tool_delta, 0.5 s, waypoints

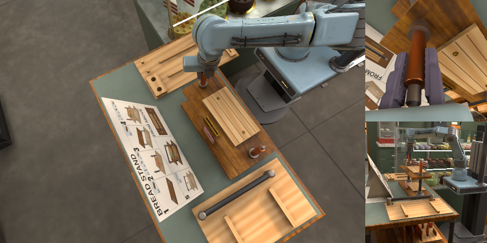R 52 610 368, 0 100 0, 100 0 1, 20. Base. Camera 853, -5 95 32, 100 5 0

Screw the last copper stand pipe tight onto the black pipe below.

R493498499500500582480 B500500500
